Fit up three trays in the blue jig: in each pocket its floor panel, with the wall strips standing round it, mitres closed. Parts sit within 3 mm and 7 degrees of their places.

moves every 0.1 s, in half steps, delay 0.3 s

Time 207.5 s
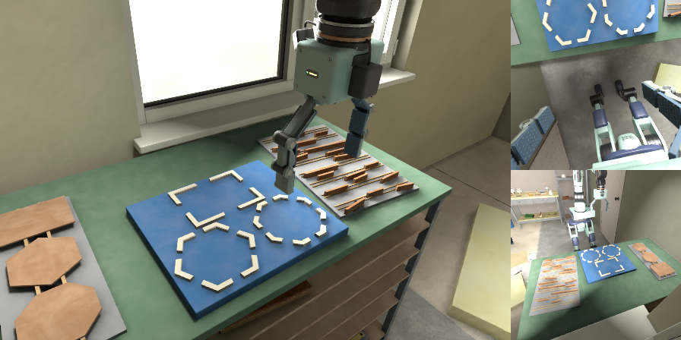C534 R525570355501600499575500567138e591469307

hold
B504501500
B515503500
B529506500
B542508500
B550510500
B556511500
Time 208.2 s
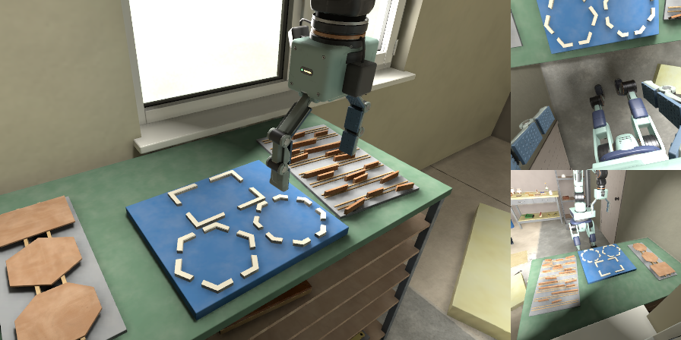C534 R522570357500600500575500567138e589469309

B557512500
B556511500
B550510500
B541508500
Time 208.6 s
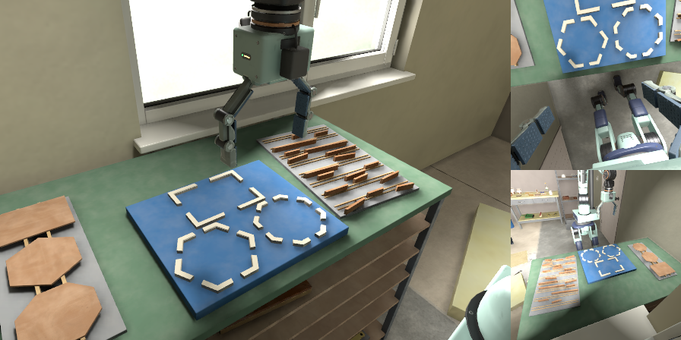C534 R503570372500600500575500567138e572469322

B527506500
B514503500
hold
hold
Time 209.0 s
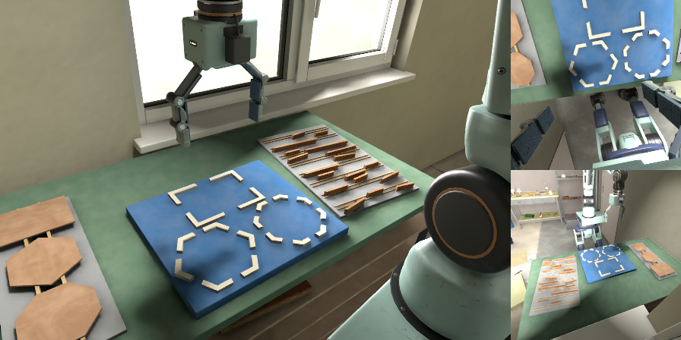C534 R486570385501600499575500567138e553469336

hold
hold
hold
hold
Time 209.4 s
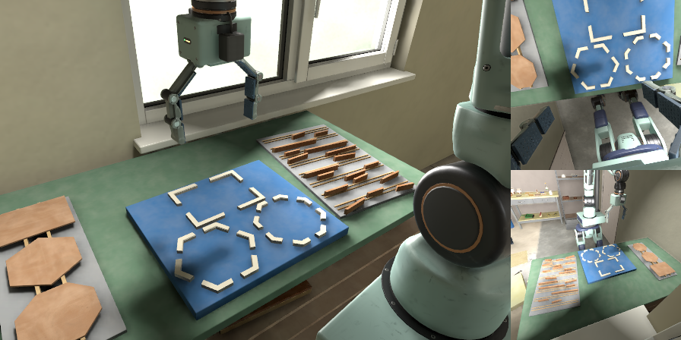C534 R485570386501600499575500567138e551469338

R488510500496500503460
R472524503493502507460
R450544506487502515460
R432558507482502522460
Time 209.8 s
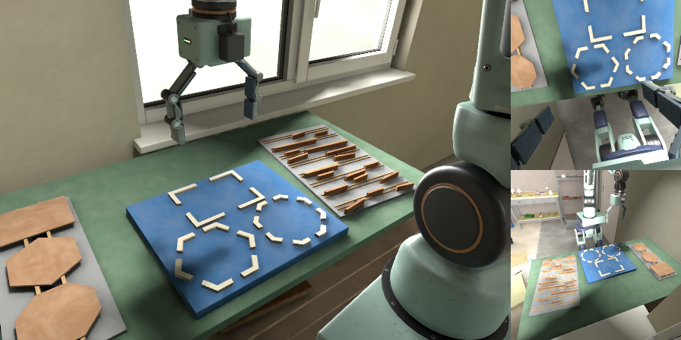C534 R484570386500600499575500567138e551469338

R416570510479504527460
R406578510477506531460
R402578511478504533460
R404576510476504533460
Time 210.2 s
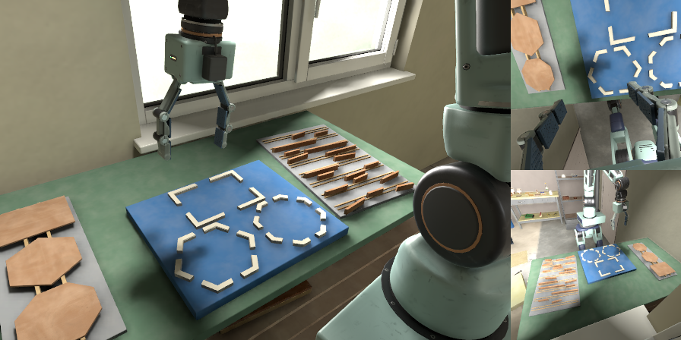C534 R474579387490599490575514565104e546472349

R404580510476506533462
R405582512478506533500
R406582510479504530500
R410584509479504530500
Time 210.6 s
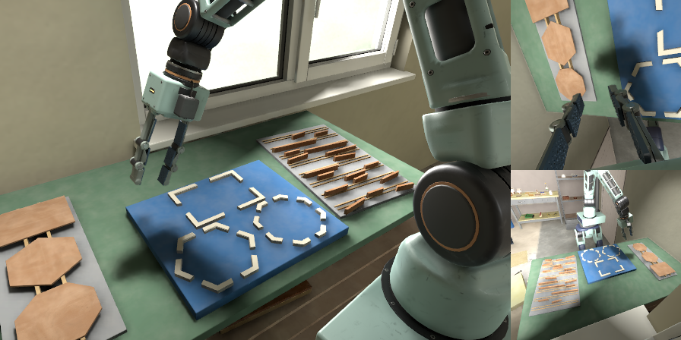C534 R451598389466589470570545556038e539485371

R412590509479506530500
R416590508481506530500
R424586507485504527500
R436576506486504523500
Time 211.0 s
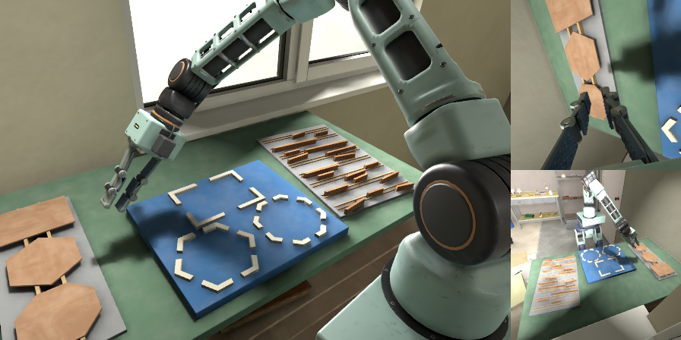C534 R430616391447573458559568544022e534509393

R452558505489504518500
R472536503494504511500
R486516501497502507500
hold
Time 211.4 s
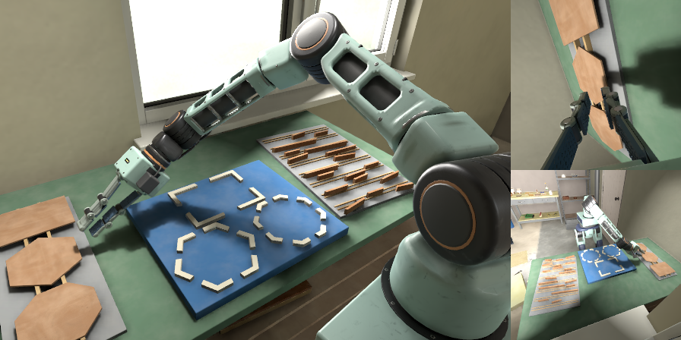C534 R415634392434557451546582533022e529540405

hold
hold
R500500500
R500502500
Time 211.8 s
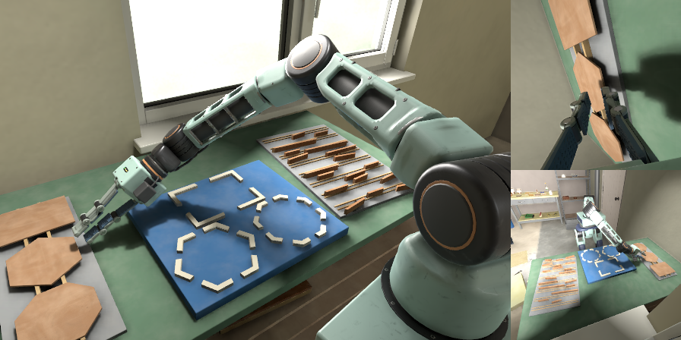C534 R412637393431553450543585531022e529549406

R498512498
R495522497
R489530494
R484530491500502500500
R479520486
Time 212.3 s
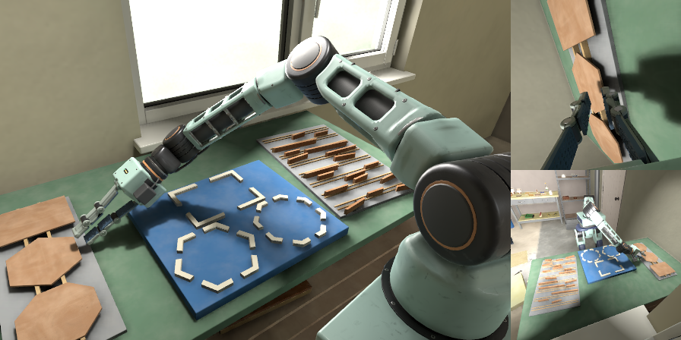C534 R412638393431553451543585531022e528550406

R474506483
R477500484
R484500489500500500489
R493498495
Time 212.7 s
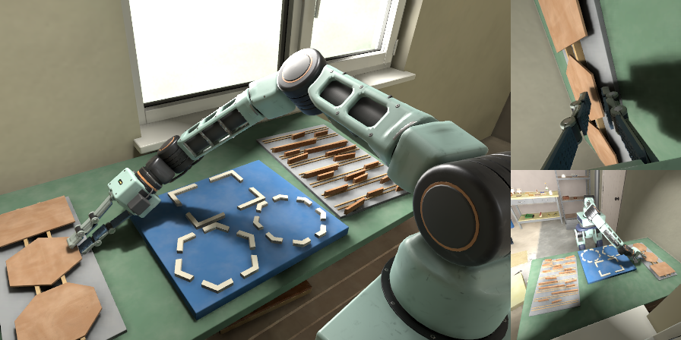C534 R408644391431553451543585530022e525555405

R498494498500500502487
R500484500
R498476500
R498464498500500500495
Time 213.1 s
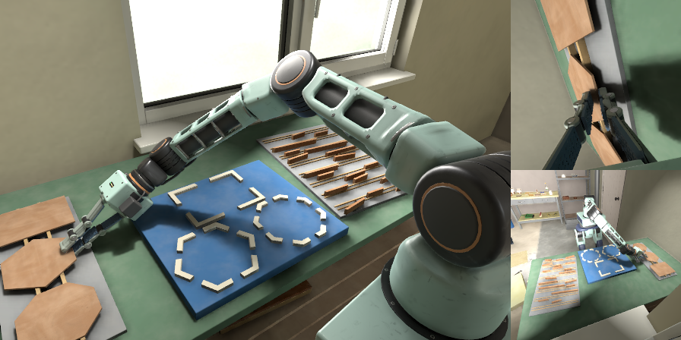C534 R405644388431553451543585530009e522555403

R499454496
R500444500
R500442500
R500448500
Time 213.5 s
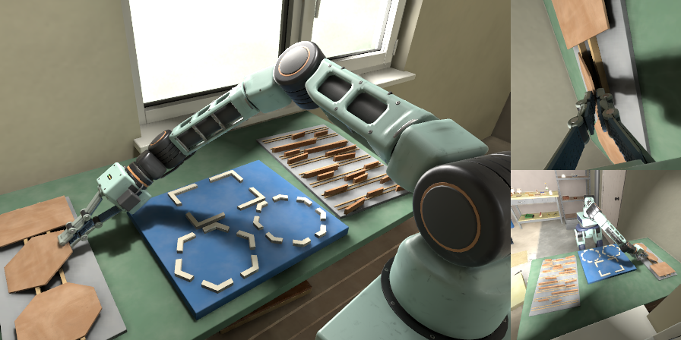C534 R404637388430552451542585530005e523551404

R502458500
R515470503500498500500
R534480506500494500500
R563488508498488500500
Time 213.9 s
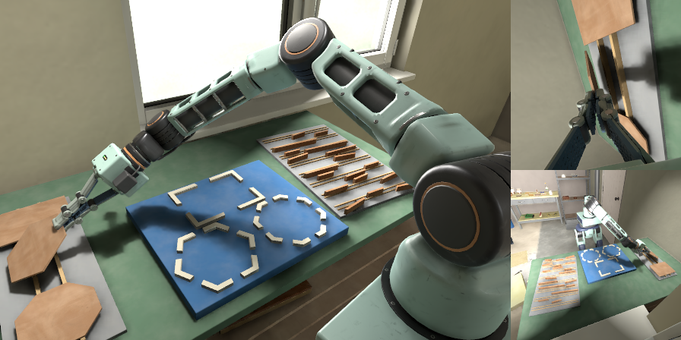C534 R405625387430553451543585531003e525542403

R590494511496482503500e559498521
R607498516496478503500e567500522
R617498516498476502500e567496518
R625496514498476500500
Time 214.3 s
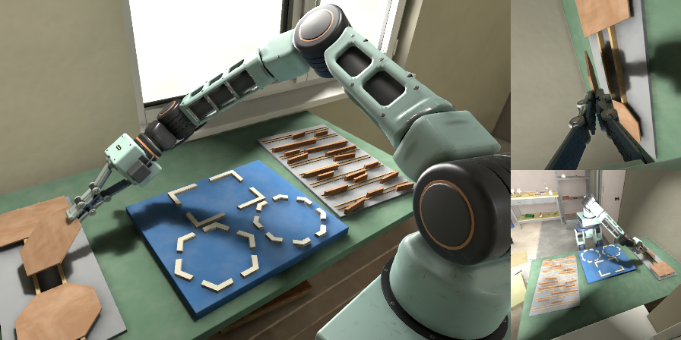C534 R415621389433552447541585533003e530537405

R625496514496476501500
R623500515496474501500
R625504516496474503500
R623508517496476503500
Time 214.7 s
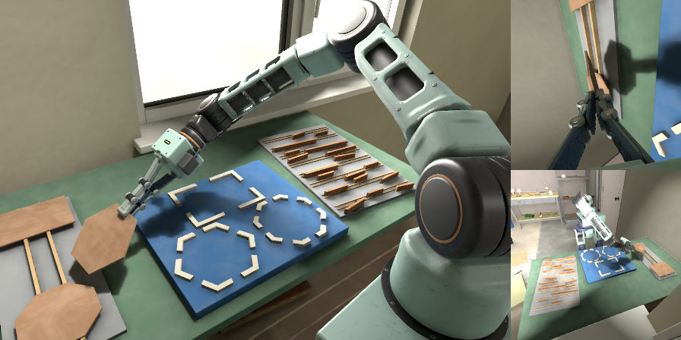C534 R437621392441551437534586537003e546535408

R621514515496476501500
R611518515498478500500
R596518514498480500500
R573516508498484498500
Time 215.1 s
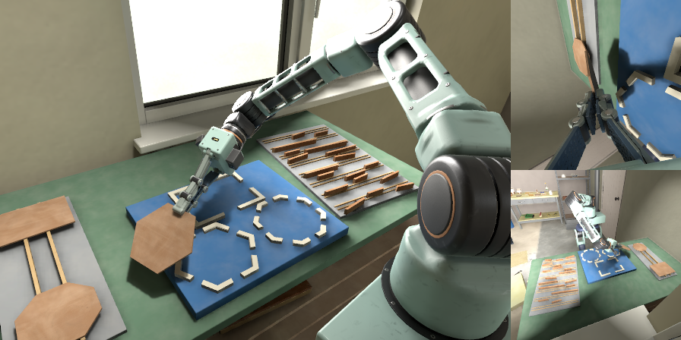C534 R468622396453548426525588541003e558535410

R544512506498490498500
R521508502
R506504501500498500500
R500500500
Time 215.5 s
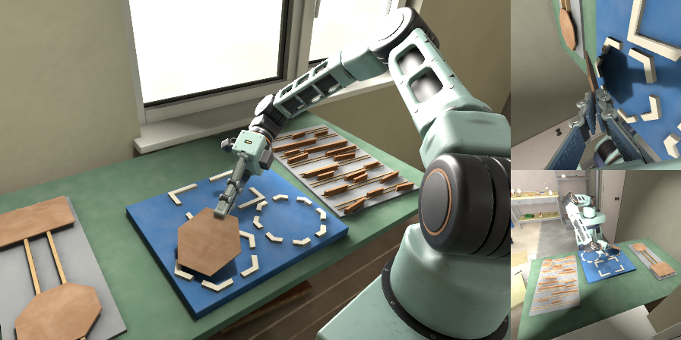C534 R486625399462547420519588543003e565537410

hold
hold
R500504500
R498510500
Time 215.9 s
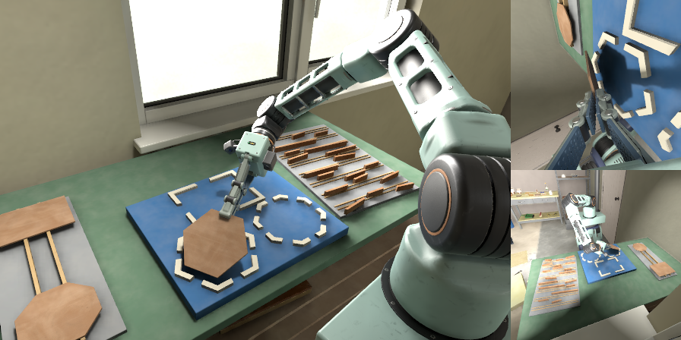C534 R488626399464547419519589543003e565538411

R498516500
R498518500
R500514500
R500508500
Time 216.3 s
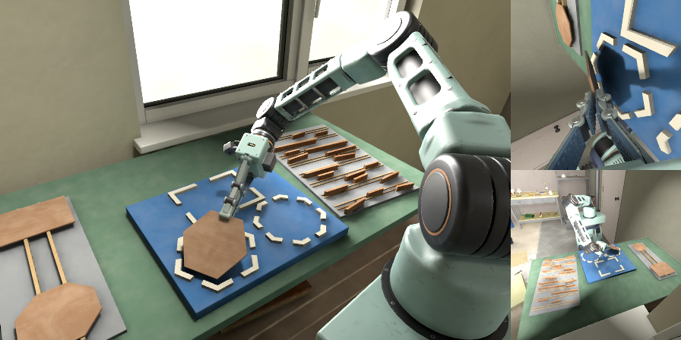C534 R488627399464547419519588543003e565539411

R500504500502500500500
hold
hold
R502502500498500502500
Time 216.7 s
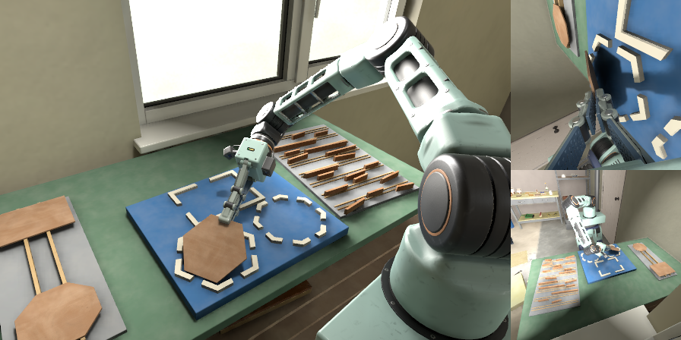C534 R488630399464547419519588543003e564541411

R502502500498502502516
R502500502
R503502504
R501512506506500497500
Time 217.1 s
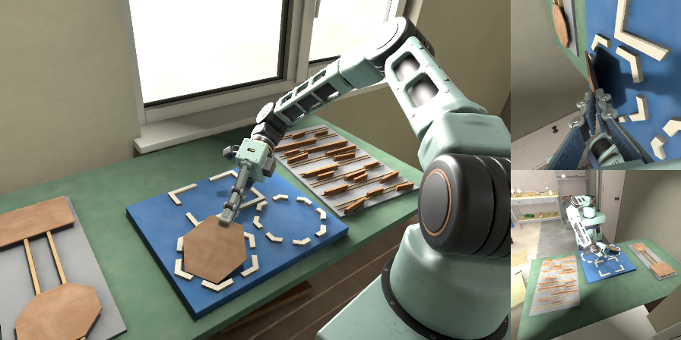C534 R488630399464547419518589543004e564541411

R504524509513500493500
R504530511515500493500
R507532513513500493500
R507522513509500496500
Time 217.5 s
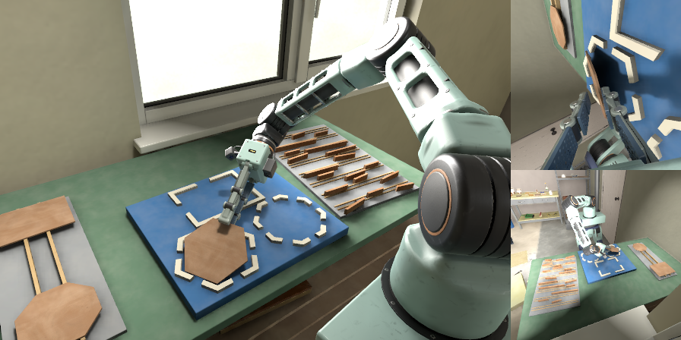C534 R489631400464548420519588544022e565541411

R504510511508500498500
R507498513
R507486517
R507474523
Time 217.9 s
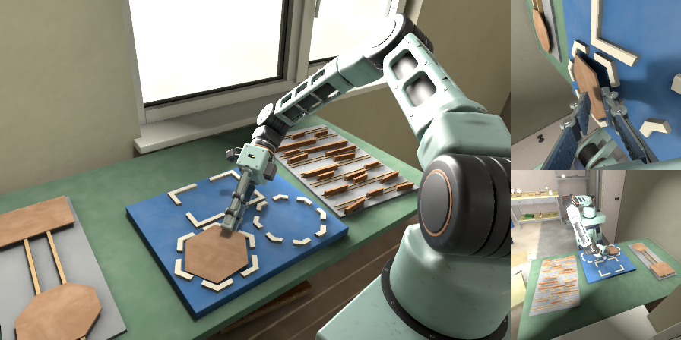C534 R490638403466557425523582553022e563540411

R499468525500502500500
R475470519500506500500
R447476512498512502500
R417484514499518504500e482514503
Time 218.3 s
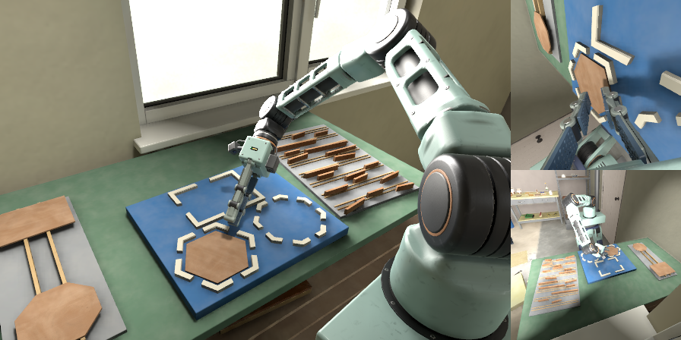C534 R491634407466558426523581554022e563538411

R396490518499522506500e472520503
R386494520499526506500e464518503
R382494521501528506500e462514501
R384494522501526506500e461514497
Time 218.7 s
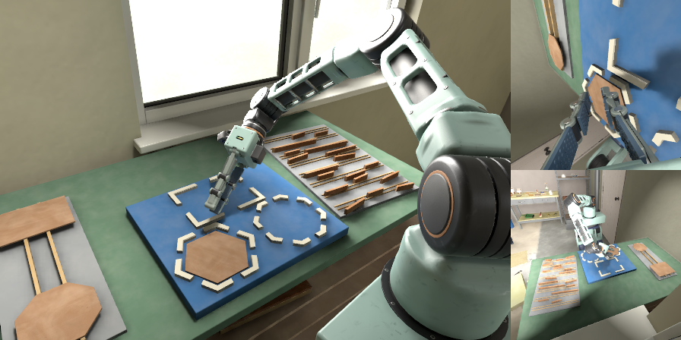C534 R477629411457557430527582551022e561538411

R384494522501526506500e457520498
R380498523503528506500
R380500523503528507500
R380504523503528507500
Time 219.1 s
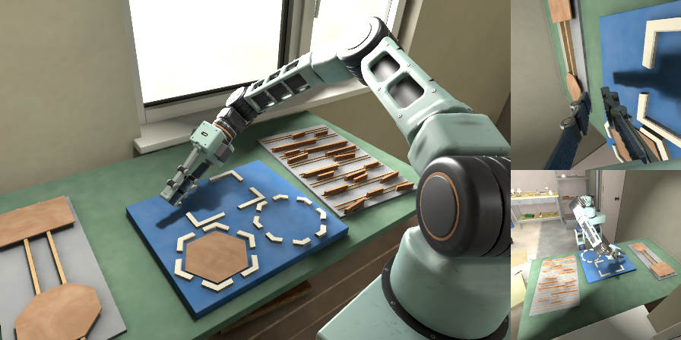C534 R452628415443555439533583545022e551542411

R384512522503528506500
R384518522503528506500
R386526522503528506500
R396530520503526506500
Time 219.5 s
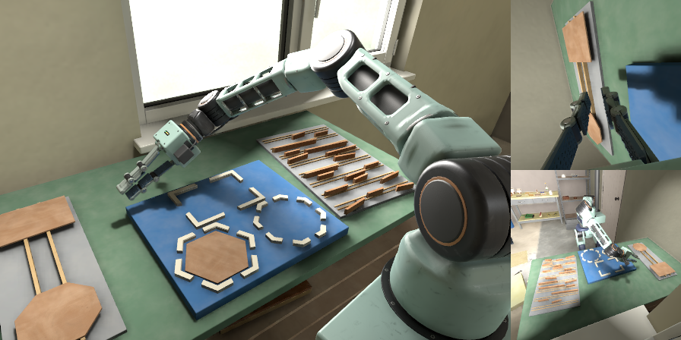C534 R426628420430553453537584539022e540547409

R412528517503522506500
R435522513503516504500
R461514510502512502500
R483506505
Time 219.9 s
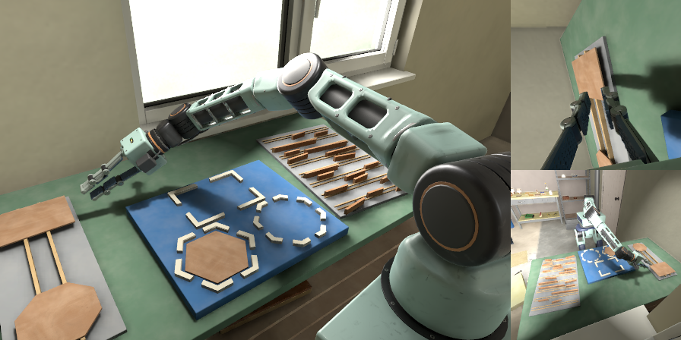C534 R402633424421551467541585533022e525557405

R494504503
hold
hold
R500508498
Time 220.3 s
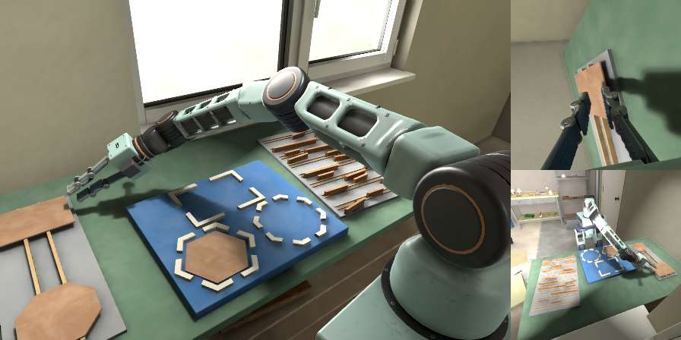C534 R395636426418551473542585531022e519562402

R497516496
R493528493
R488532492
R486528489
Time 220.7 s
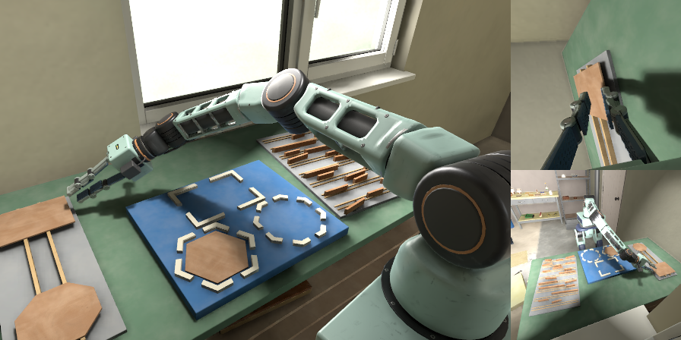C534 R394637425418551473542585531022e518563401

R481516487
R479506484
R477502484
R476500482
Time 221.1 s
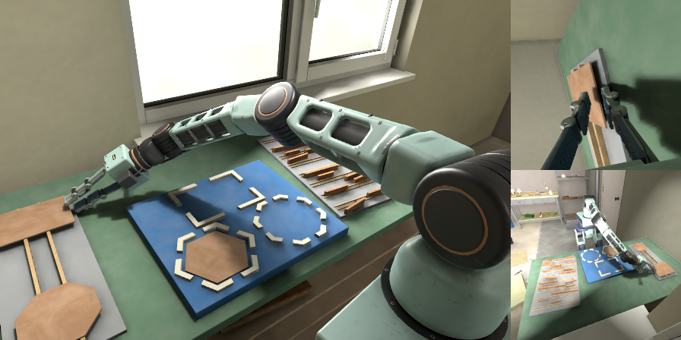C534 R392643423418550473542585531022e515568399

R479500484
R481500487
R486500492498500500489
R493498495
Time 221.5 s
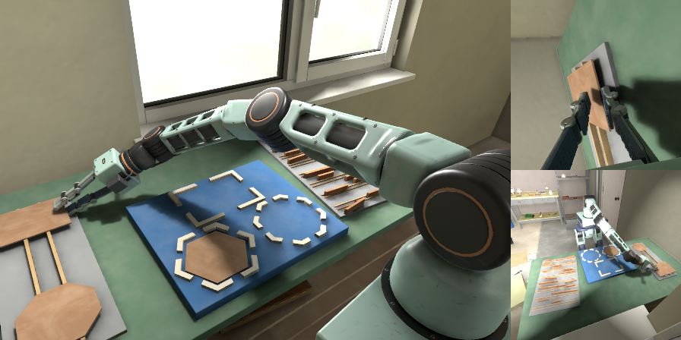C534 R387644420418551473543585531022e511570396

R498496498500500500487
R500486500
R500478500502500500495
R500464500500500500495
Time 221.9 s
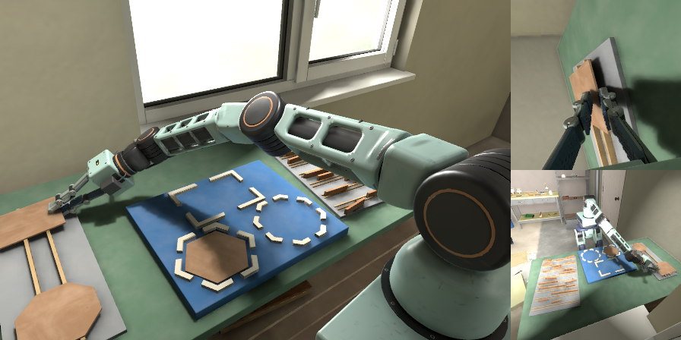C534 R384643418418550473542585530011e509571394

R500454500
R500446502502500500500
R500440500
R500438500
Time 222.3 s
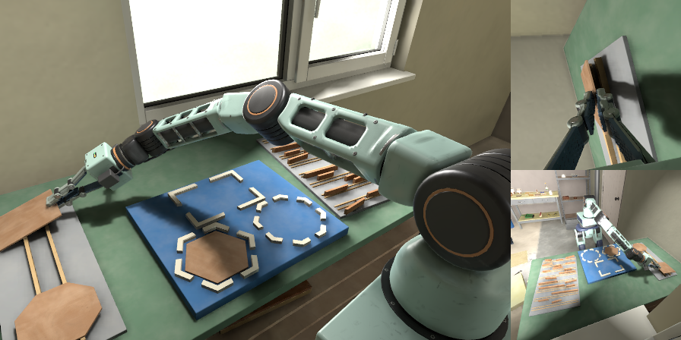C534 R384637418418550473542586529006e510566396

R502438502
R515450503
R532464506
R560480515
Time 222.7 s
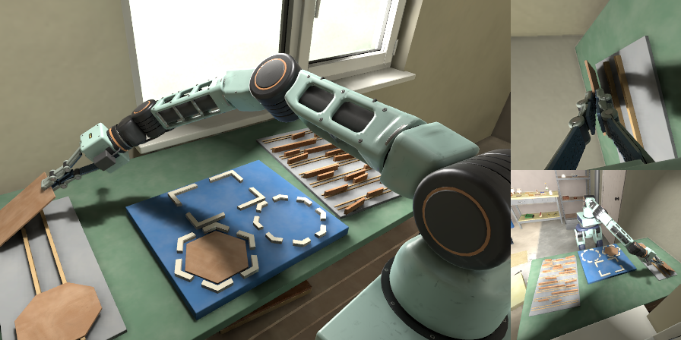C534 R384624418418550473542585530003e513555398

R586492524498498502500
R608498530
R616498530496498503500
R618498530
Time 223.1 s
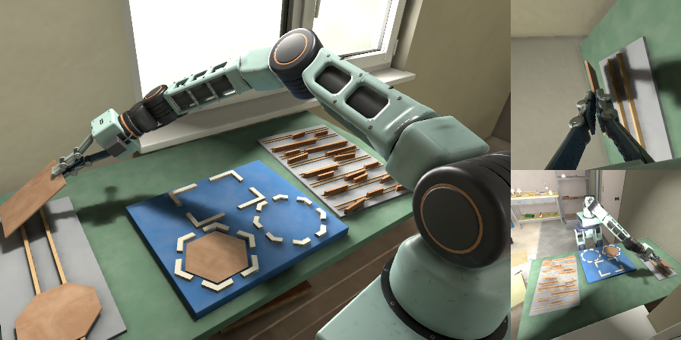C534 R394617420418550473542585531003e521546402

R622498531
R620496532498498502500
R618498532
R618502532496498503500
